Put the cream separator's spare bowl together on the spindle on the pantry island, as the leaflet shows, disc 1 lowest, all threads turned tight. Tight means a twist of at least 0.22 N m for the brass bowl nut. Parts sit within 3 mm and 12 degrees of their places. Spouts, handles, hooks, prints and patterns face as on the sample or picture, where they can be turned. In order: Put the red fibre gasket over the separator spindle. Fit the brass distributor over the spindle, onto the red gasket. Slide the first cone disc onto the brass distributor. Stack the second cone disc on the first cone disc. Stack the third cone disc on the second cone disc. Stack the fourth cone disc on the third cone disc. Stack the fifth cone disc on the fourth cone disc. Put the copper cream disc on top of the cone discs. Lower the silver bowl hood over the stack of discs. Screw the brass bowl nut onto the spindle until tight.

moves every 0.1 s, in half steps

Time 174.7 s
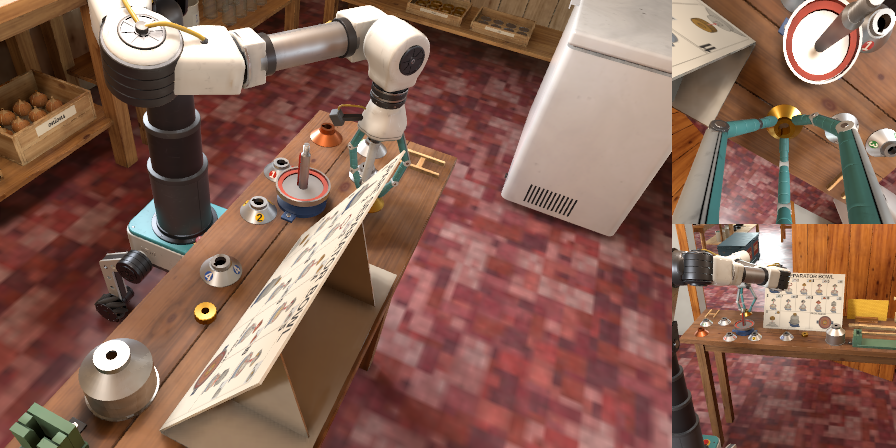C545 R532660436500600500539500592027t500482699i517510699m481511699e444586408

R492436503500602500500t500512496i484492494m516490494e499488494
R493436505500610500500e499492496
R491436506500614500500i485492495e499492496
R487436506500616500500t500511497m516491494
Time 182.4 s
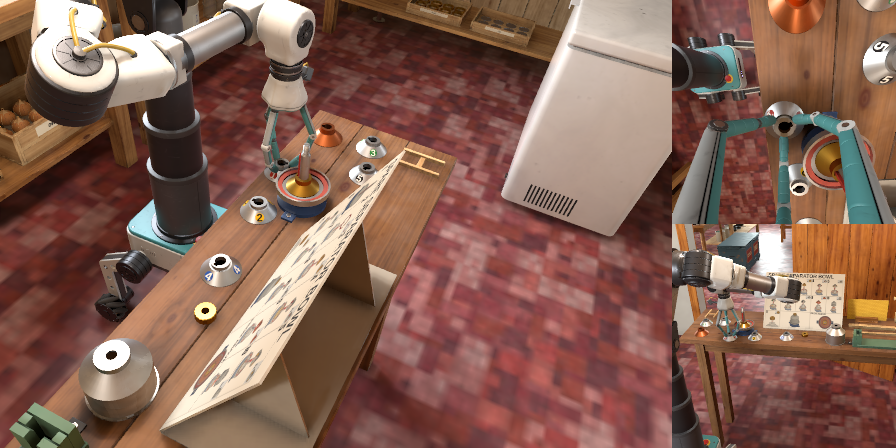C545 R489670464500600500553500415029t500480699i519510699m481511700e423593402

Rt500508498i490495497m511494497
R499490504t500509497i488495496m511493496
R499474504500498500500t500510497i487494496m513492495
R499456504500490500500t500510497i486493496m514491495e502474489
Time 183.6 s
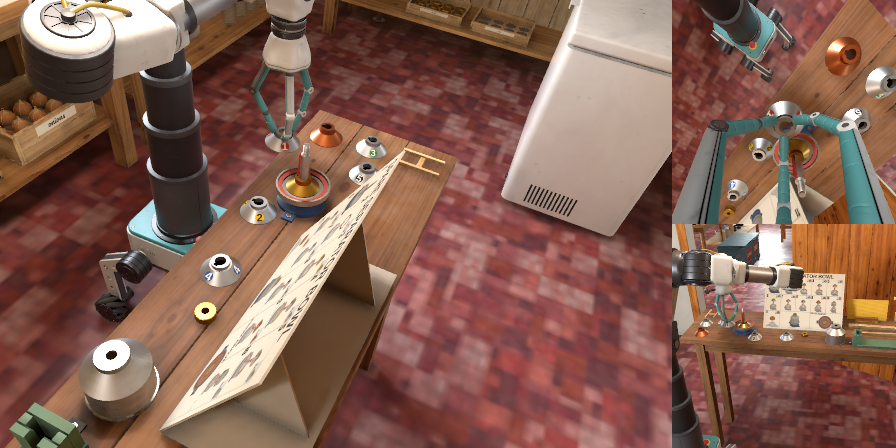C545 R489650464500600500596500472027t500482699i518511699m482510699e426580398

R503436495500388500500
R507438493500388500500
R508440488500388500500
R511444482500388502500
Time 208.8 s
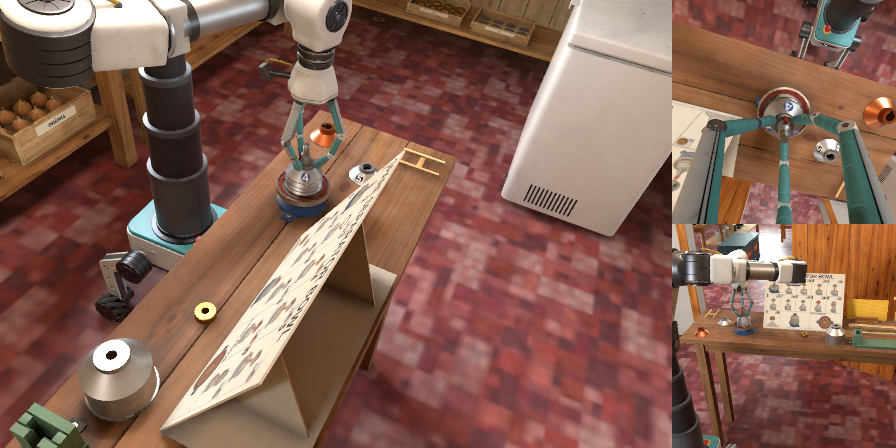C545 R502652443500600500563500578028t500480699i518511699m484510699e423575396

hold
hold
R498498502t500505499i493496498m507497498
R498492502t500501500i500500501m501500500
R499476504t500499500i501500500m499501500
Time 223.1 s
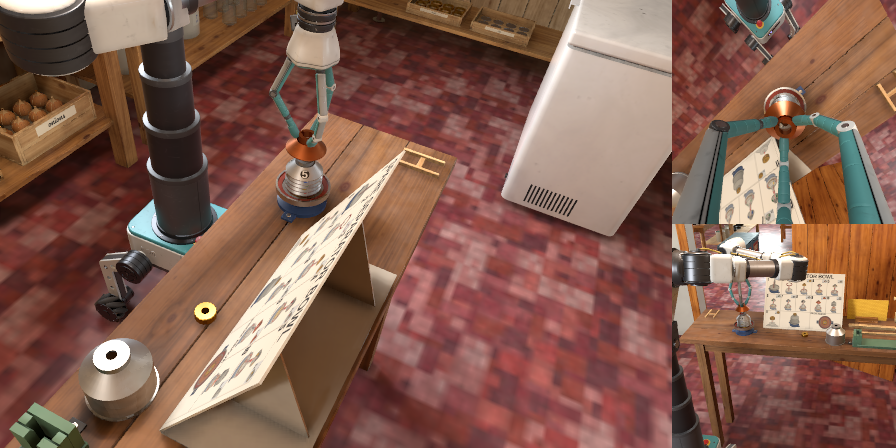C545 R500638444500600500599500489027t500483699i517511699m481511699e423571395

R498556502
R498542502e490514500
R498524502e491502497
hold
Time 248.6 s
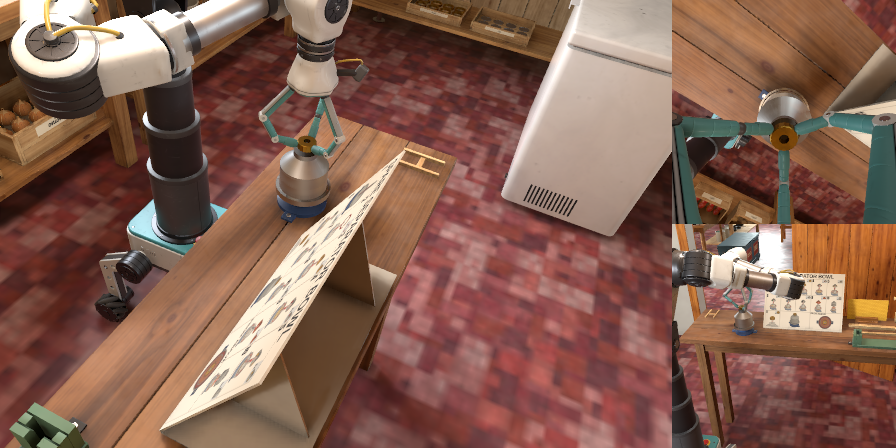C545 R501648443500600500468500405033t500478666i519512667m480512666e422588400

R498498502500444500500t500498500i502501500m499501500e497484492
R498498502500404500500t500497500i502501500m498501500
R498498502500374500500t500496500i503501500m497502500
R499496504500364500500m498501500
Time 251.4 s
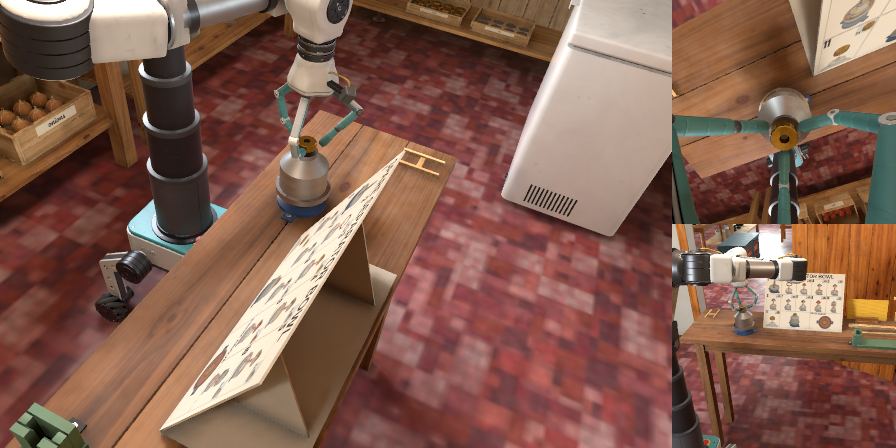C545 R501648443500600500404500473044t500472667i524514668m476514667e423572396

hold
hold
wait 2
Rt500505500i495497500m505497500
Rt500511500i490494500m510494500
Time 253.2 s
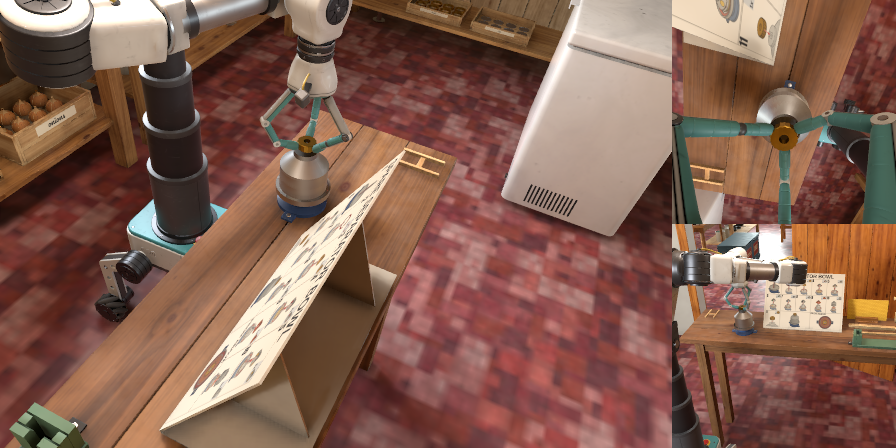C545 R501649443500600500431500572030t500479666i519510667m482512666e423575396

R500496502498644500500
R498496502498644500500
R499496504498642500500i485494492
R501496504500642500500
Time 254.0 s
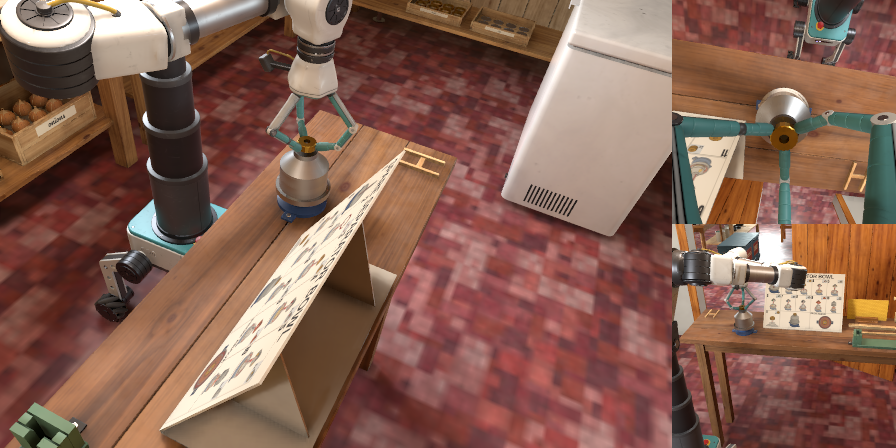C545 R501649443500600500578500562030t500479666i519510667m482512666e422579397

R499496504500644500500
R500496502500644500500e494510501
R498496502500642500500i484495492m512490493
R500496502500642500500
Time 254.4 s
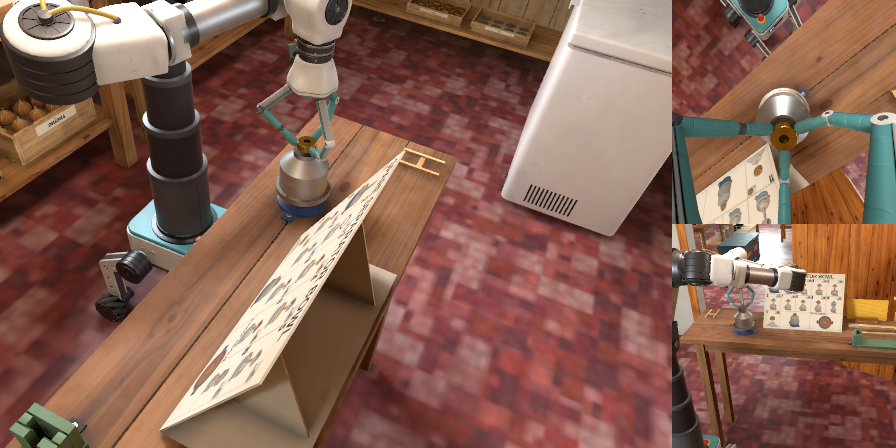C545 R501649443500600500599500484030t500479666i519510667m482511666e422582398

R498496502500642500500
R498496502500642500500
R498496502500644500500
R498496502500644500500e494512503
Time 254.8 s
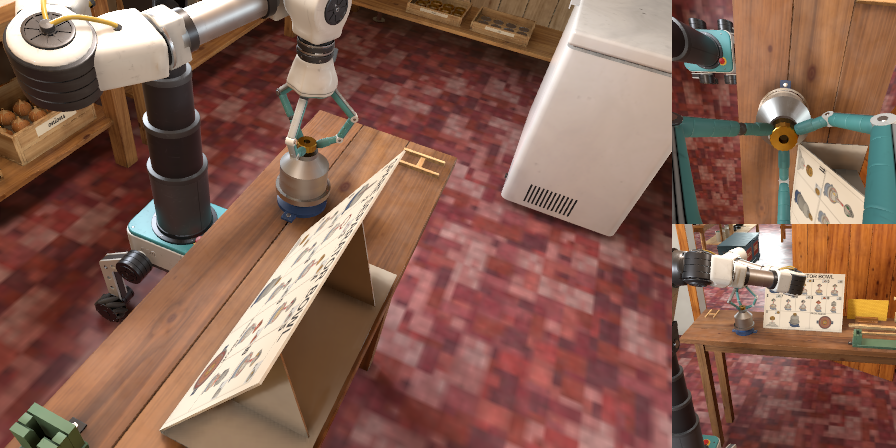C545 R501649443500600500555500417030t500479666i518511667m481511666e422585399

R498496502500644500500
R498496502500642500500
R499496504500618500500
R499496504500574500500
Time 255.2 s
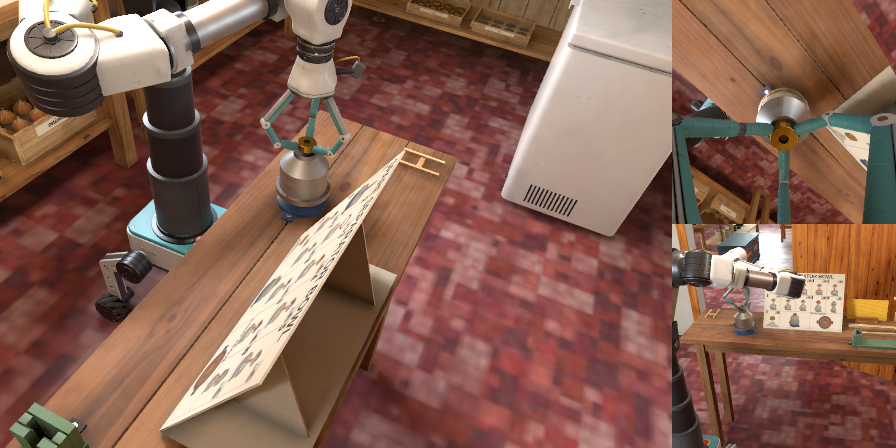C545 R501649443500600500478500402031t500479666i518511667m481511667e422588400

hold
hold
hold
hold
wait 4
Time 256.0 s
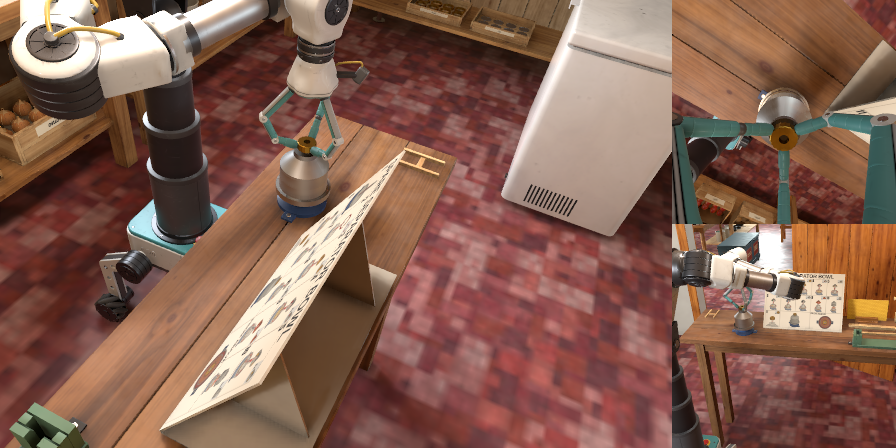C545 R501649443500600500465500407031t500479666i518511667m481511667e422588400

hold
R499496504500498500500t500505498i492496497m507495497
R499496504500496500500t500499500i499500500m501500500
R499496504500490500500i501500500m499500500
R499496504500478500500t500499500i501501500m499501500
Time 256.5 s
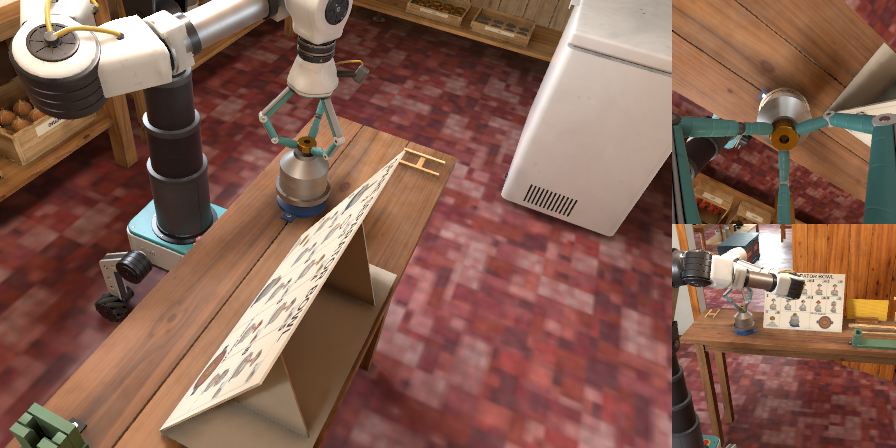C545 R501649444500600500468500405034t500477666i520512667m479512667e422588400

R499496504500442500500t500498500i501501500m499501500
R498498502500404500500t500497500i502501500m498501500e494480491
R498498502500376500500i503501499m497502499
R498498502500364500500t500498500i503501500
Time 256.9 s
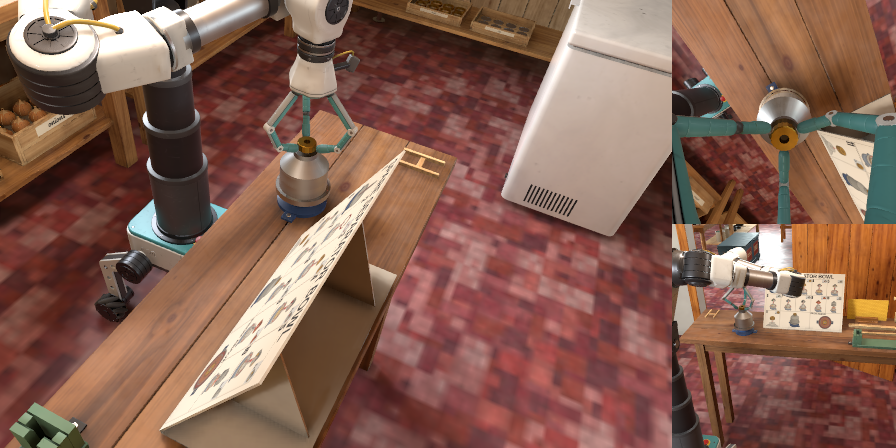C545 R501649444500600500521500402040t500474666i522514667m477514667e422586399

R498498502500360500500t500498501m498501500
R499498504500360500500t500498501i502500500
R499498504500360500500i501500500
R499498504500360500500e499478492
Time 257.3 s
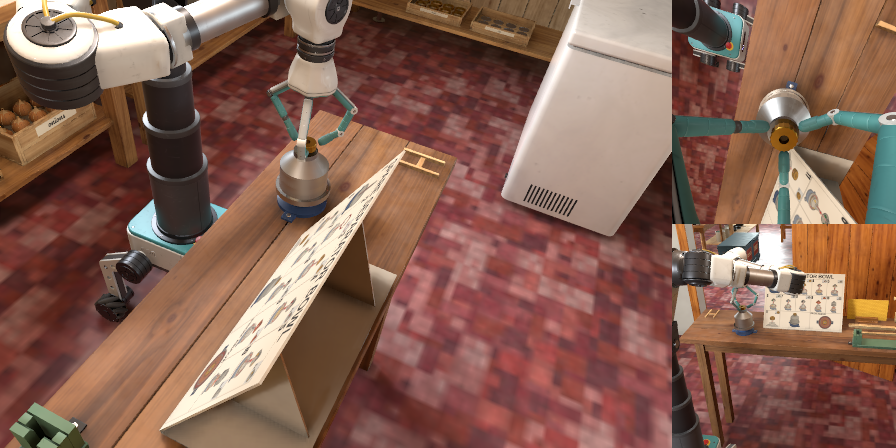C545 R501649444500600500586500448043t500472667i524514667m476514667e422584398

R498498502500360500500
R498496500500360500500
R498496502500360500500
R500496502500358500500
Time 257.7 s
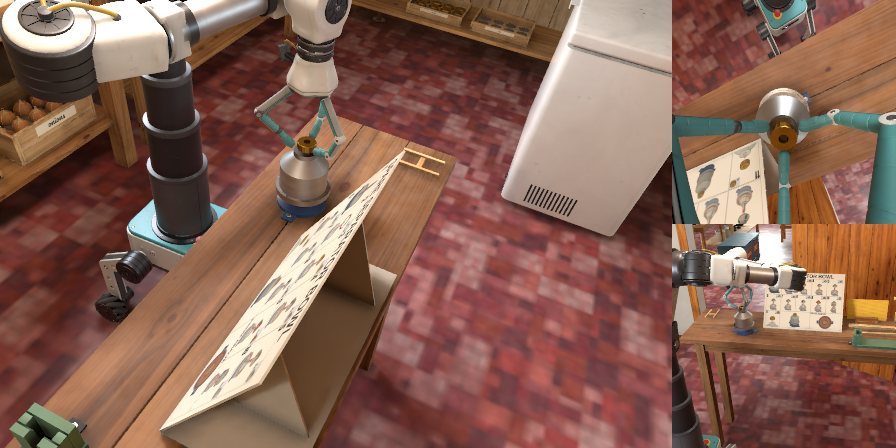C545 R501648444500600500596500527044t500472667i524514667m476514667e422581397

R499498504500358500500
R498498502500360500500
R498498502500360500500e497482494
R498498502500360500500
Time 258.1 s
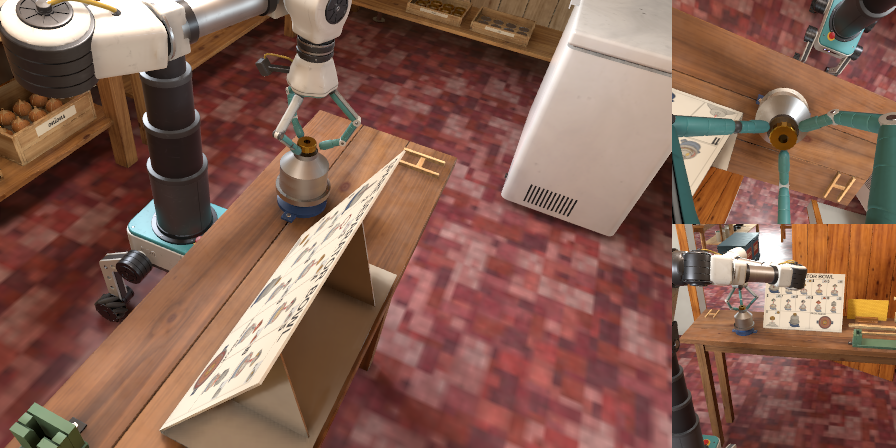C545 R501649444500600500546500589044t500472667i524514667m476514667e422579397

R499498504500360500500
R500496502500360500500
R498498502500360500500
R500496502500360500500
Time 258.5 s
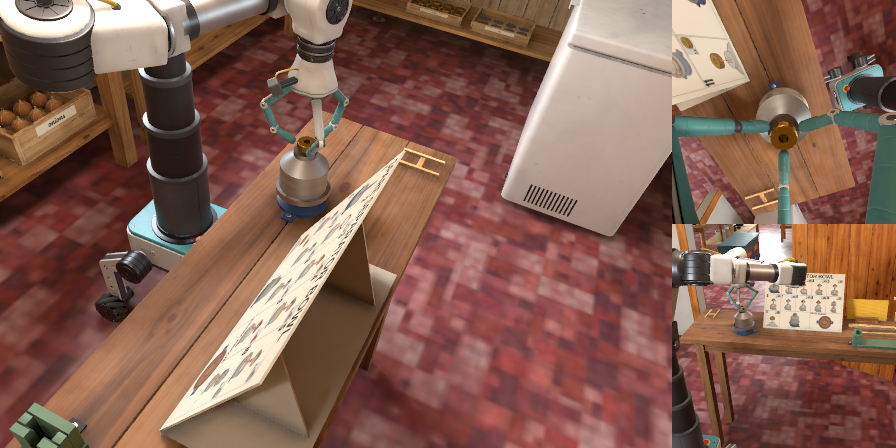C545 R501649444500600500477500597044t500472667i524514667m476514667e423576396

R498498502500360500500e497482494
R499498504500360500500
R498498502500358498500
R498498502500358498500
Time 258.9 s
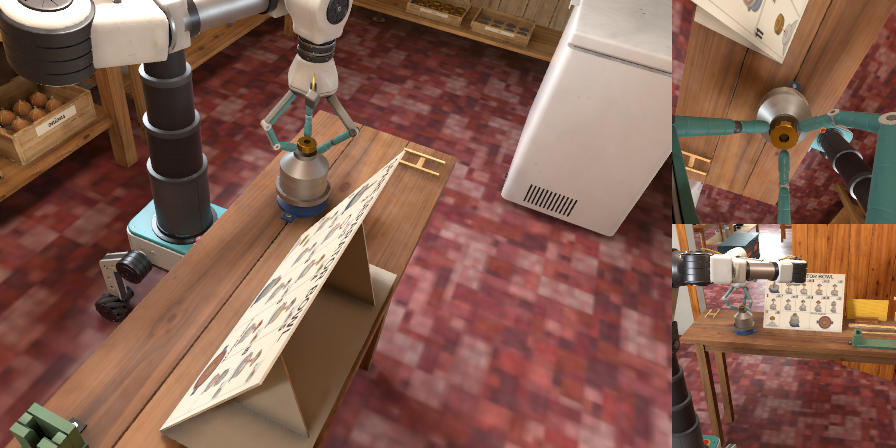C545 R501649444500600500408500540044t500472667i524514667m476514667e423574396

R498498502500360500500
R499498504500368500500
R499496504500406500500
R498496502500448500500
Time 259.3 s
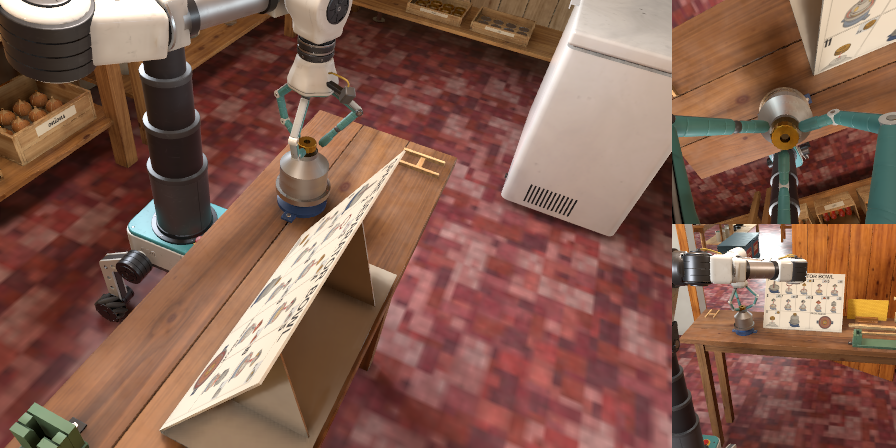C545 R501649444500600500404500473044t500472667i524514667m476514667e423573396

hold
R498498502
hold
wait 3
R500500502
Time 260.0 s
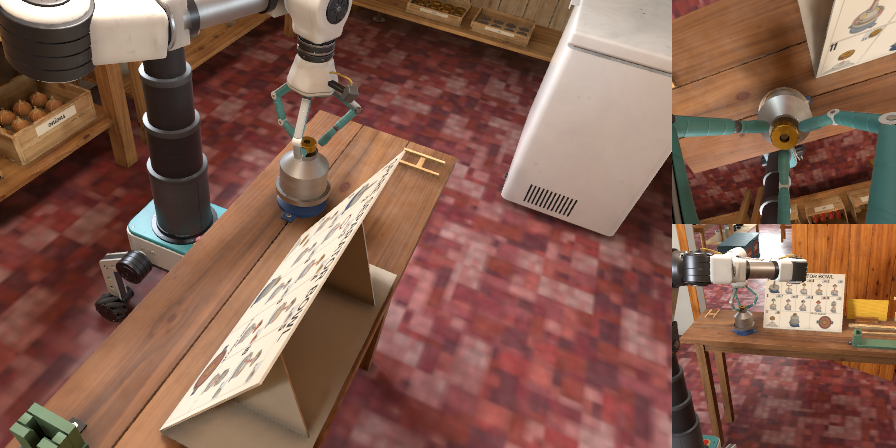C545 R501649444500600500405500469044t500472667i524514667m476514667e423573396

hold
hold
R498498502
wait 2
Rt500505500i495497500m504497500
Rt500511500i491495500m509495500
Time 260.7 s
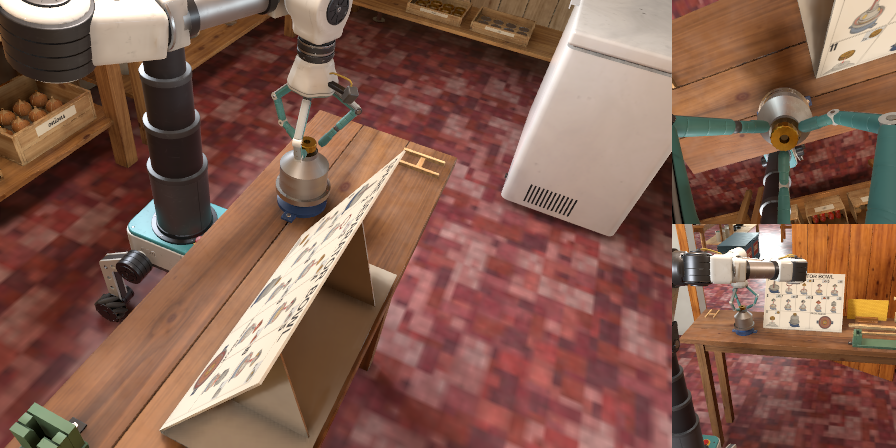C545 R501649443500600500405500469041t500474667i523513667m476513667e423573396

Rt500511500i490494500m510494500
Rt500501499i498499499m502499499
Rt500503496i494496495m505497496
Rt500508493i489494492m510494493
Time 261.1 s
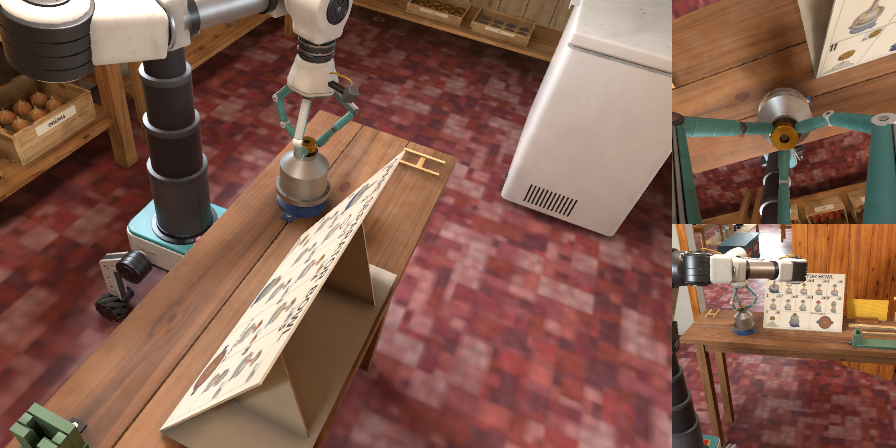C545 R501649443500600500405500469032t500478667i520511667m481511667e423573396

R498498502500524498500t500509494i488494493m511494494
R498496502500568498500e494498499
R498496502500610500500t500508496
R498496502500634500500i488493494
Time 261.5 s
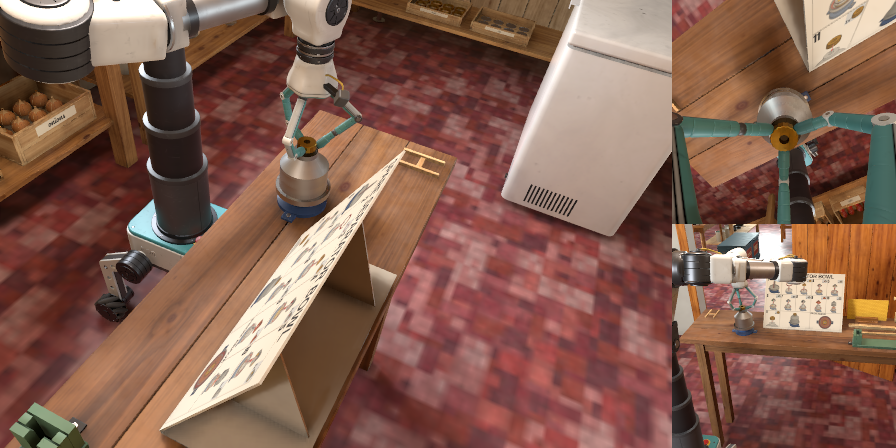C545 R501649443500600500400500499031t500479666i519511666m481511666e423573396

R499496504500642500500t500509496m511494494
R499496504498642500500t500510495i487493493m512493494
R499496504500642500500i486492493m513493493
R499496504500642500500e492508499
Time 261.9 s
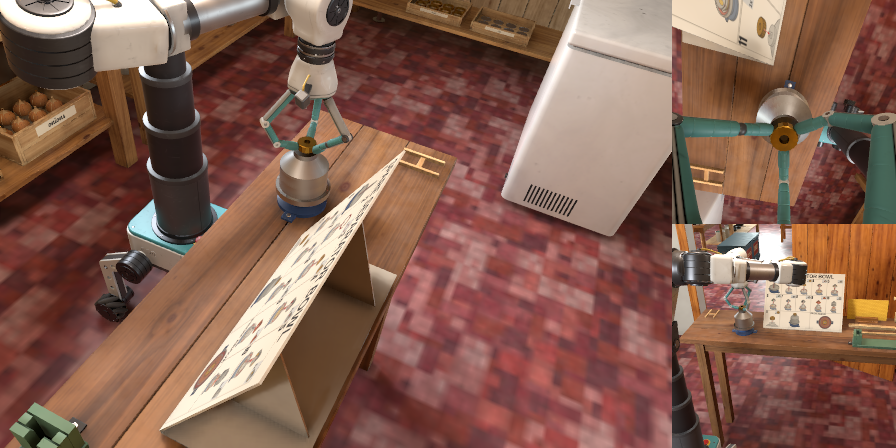C545 R501649443500600500431500572031t500479666i519511666m481511666e423575396

R498496502500644498500
R498496502498644500500
R499496504498642500500
R499496504498642500500
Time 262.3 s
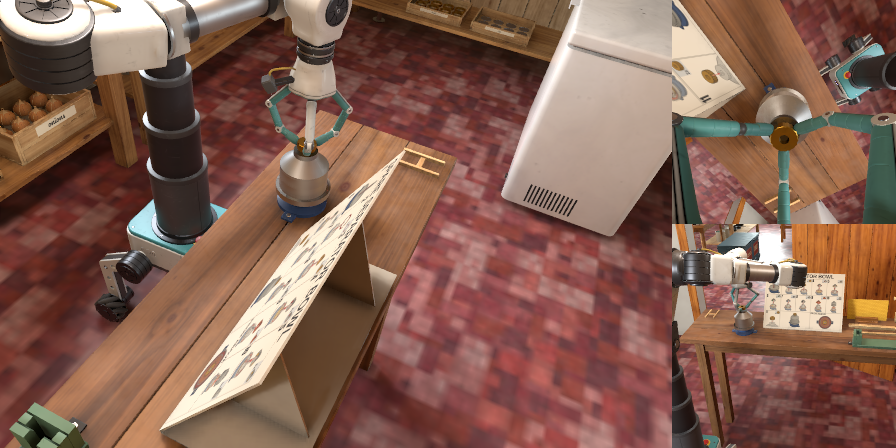C545 R501649443500600500507500600031t500479666i519511667m481511666e423577397

R499496504500642500500e494508501
R499496504500644500500
R499496504500644500500
R499496504498642500500
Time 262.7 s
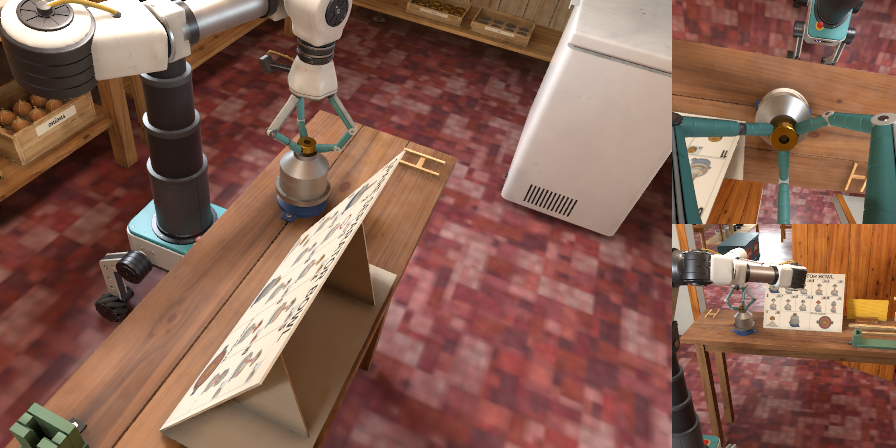C545 R501649443500600500579500562031t500479666i519511667m481511666e422579397

R499496504498642500500
R499496504498642500500
R499496504500644500500e494510501
R499496504500644500500
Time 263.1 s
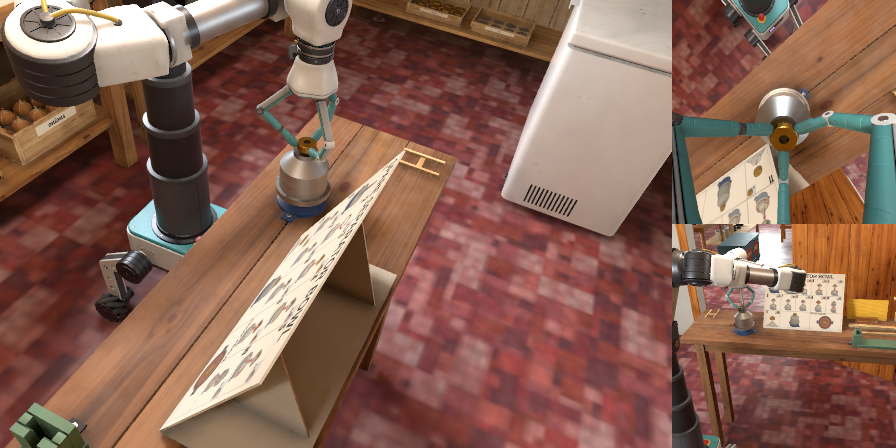C545 R501649443500600500599500484031t500479666i519511666m481510666e422582398

R499496504500642500500
R499496504498642500500
R501496504498642500500
R499496504498644500500
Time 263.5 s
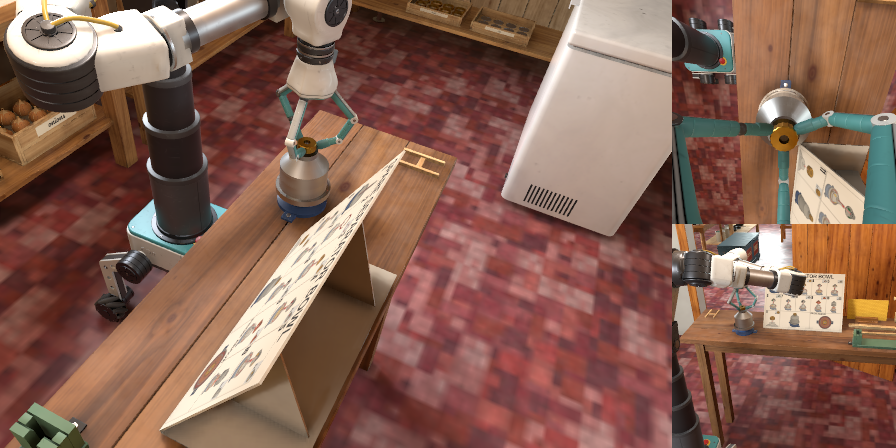C545 R501649443500600500555500417031t500479666i519511666m481511666e422585399

R499496504500644500500e492512503
R499496504500642500500
R500496502500618500500
R499496504500574500500
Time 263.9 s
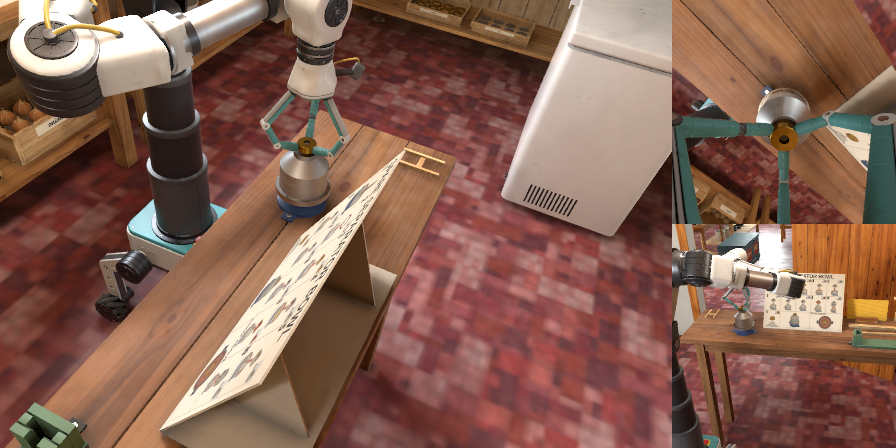C545 R501649443500600500478500402031t500479666i519511666m481511666e422588400

hold
hold
hold
hold
R498496502498498500500t500507497i489494495m510494495
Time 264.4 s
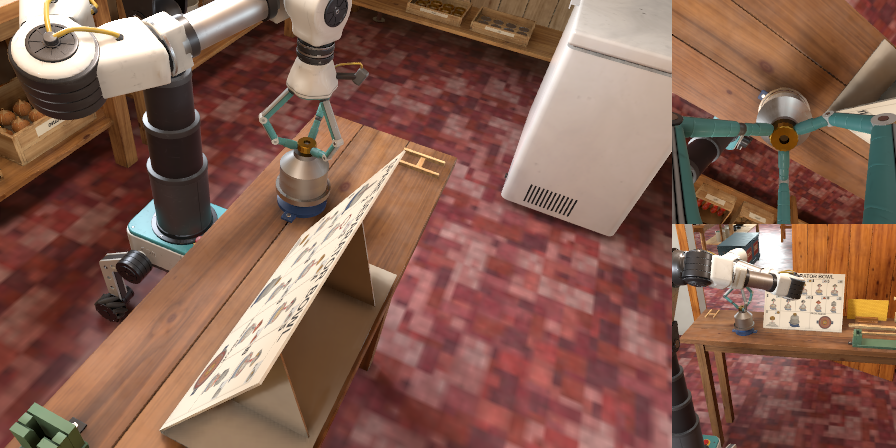C545 R501649443500600500464500407031t500479666i519511667m481511666e421588400

R498496502498494500500t500502499i496498498m504498498
R499496504500490500500t500499500i500500501m500500501
R499496504500478500500t500499500i501501500m499501500
R498496502500444500500t500498500i502500500m499501500
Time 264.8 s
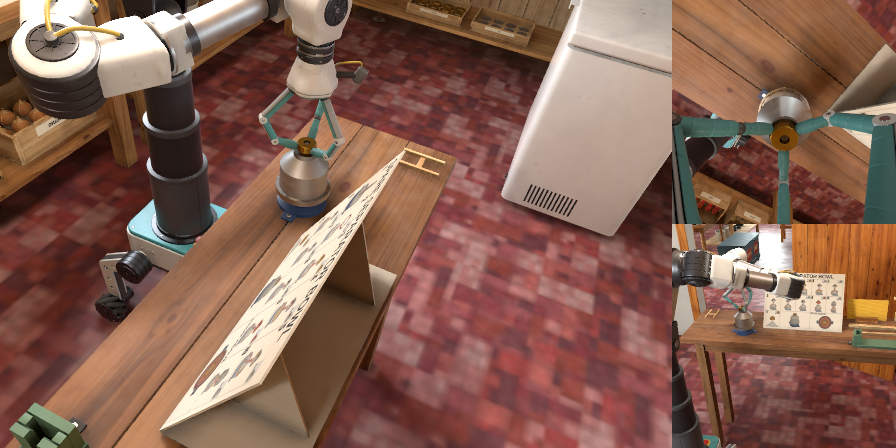C545 R501649444500600500470500405034t500477666i520512668m480511667e422588400

R500498502500404500500t500498499i502501499m498501499
R500498502500376500500t500497500i503501500m497502500
R498498502500364500500e496478491
R498498502500360500500i502501500
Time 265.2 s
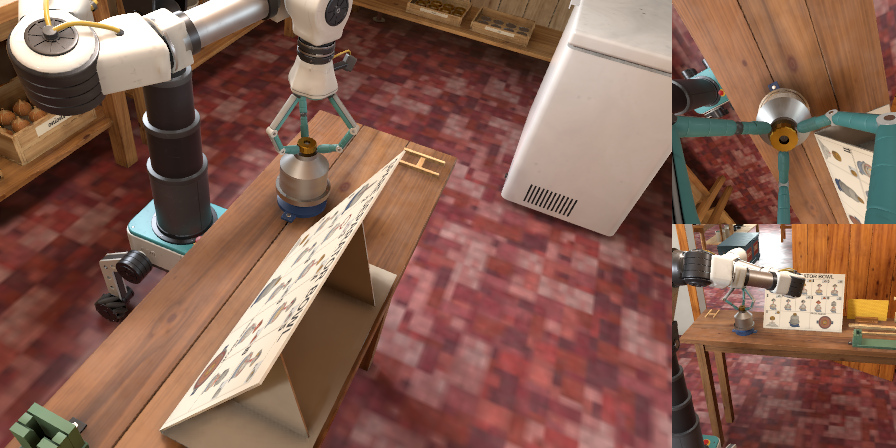C545 R501649444500600500531500405040t500474666i523513667m477513667e422586399

R498496502500360500500t500498501m499501500
R498498502500360500500i501501500
R498496502500360500500t500498501
R498498502500358500500m499500501e497480492
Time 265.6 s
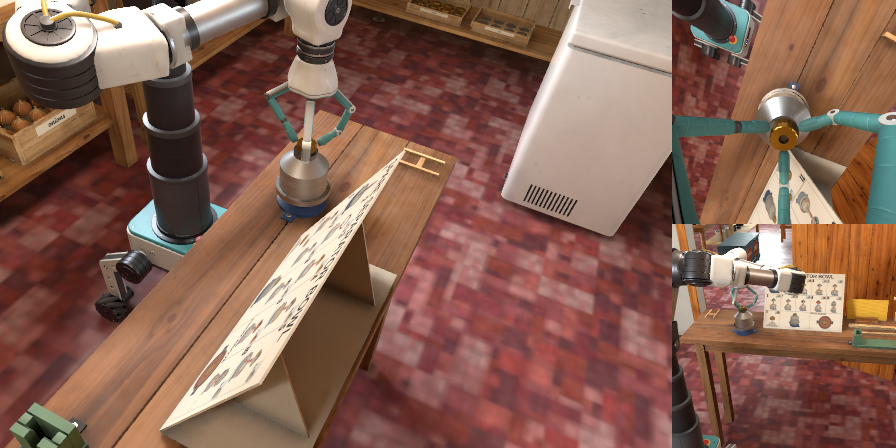C545 R501649443500600500590500457043t500472667i524514667m476514667e422583398

R498498502500358500500
R500498502500360500500
R498498502500360500500
R498496502500360500500
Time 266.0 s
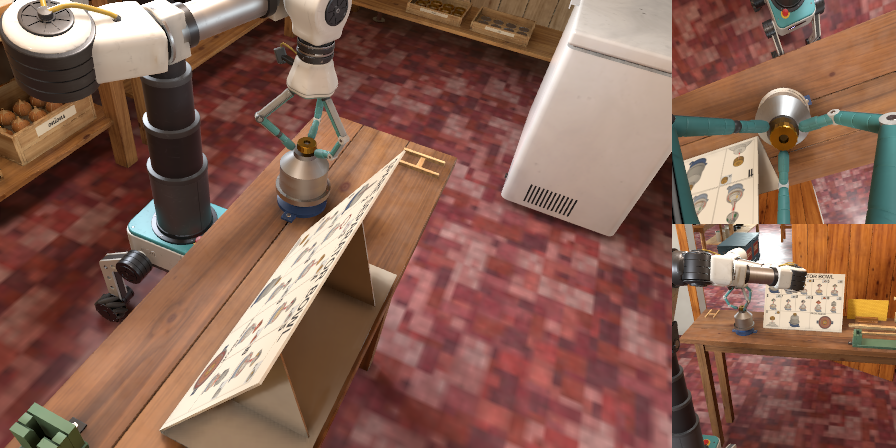C545 R501649443500600500596500527044t500472667i524514667m475514668e422580397

R499498504500360500500e499484496
R501496504500360500500
R501498504500360500500
R498498502500360500500
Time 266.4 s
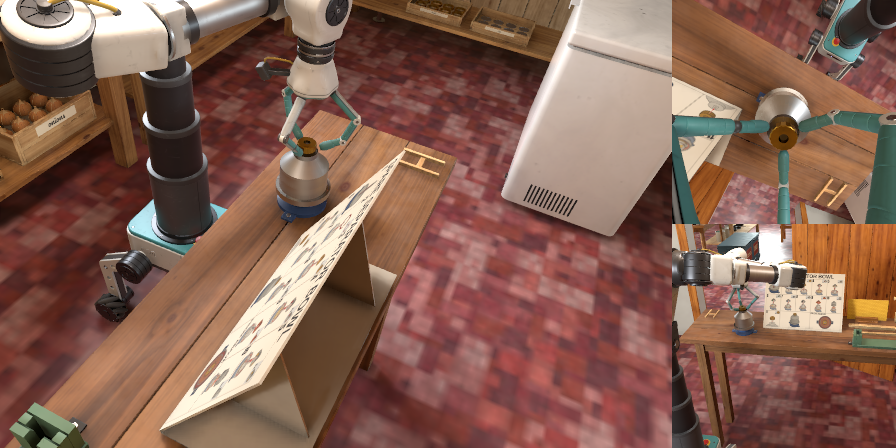C545 R501649444500600500537500593044t500472667i524514667m475514668e423578397

R498498502500360500500
R498498502500360500500e497482494
R499498504500360500500
R498496502500360498500
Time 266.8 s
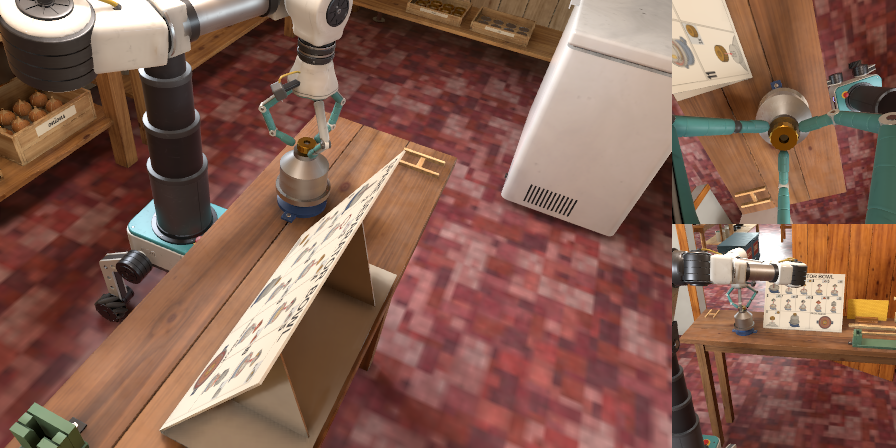C545 R501649443500600500458500591044t500472667i524514667m475514668e423576396

R498496502500358498500
R498498502500358498500
R498498502500360500500
R498498502500360500500e499482496
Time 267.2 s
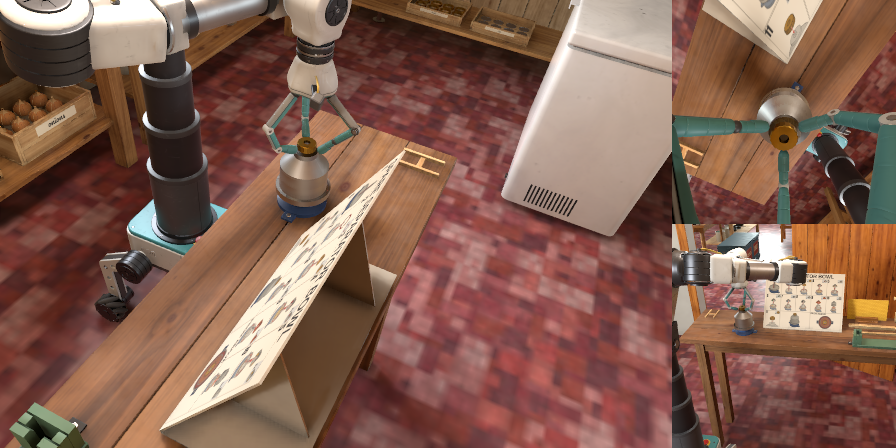C545 R501649443500600500405500531044t500472667i524514667m475514668e423574396

R498498502500368500500
R498498502500404500500
hold
hold
